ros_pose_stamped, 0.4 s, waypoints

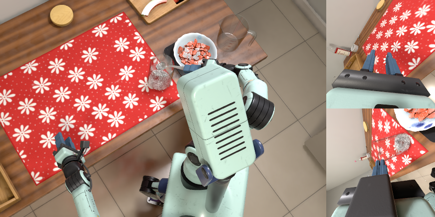R 45 -476 206, 85 -12 -50, -50 7 -86, 2. L 431 -113 190, 49 -69 -53, -70 6 -71, 32. Camera 128 215 1658, -1 -33 -94, -98 -19 8
right_pose: {position: {x: 0.0451, y: -0.4756, z: 0.2056}, orientation: {x: -0.569, y: 0.655, z: -0.376, w: 0.326}}
right_gripper: {position: 0.0020}
left_pose: {position: {x: 0.4308, y: -0.1127, z: 0.1900}, orientation: {x: -0.487, y: 0.728, z: -0.483, w: 0.011}}
left_gripper: {position: 0.0324}

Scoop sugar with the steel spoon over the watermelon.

right_pose: {position: {x: 0.0314, y: -0.4737, z: 0.2028}, orientation: {x: -0.513, y: 0.592, z: -0.469, w: 0.408}}
right_gripper: {position: 0.0002}
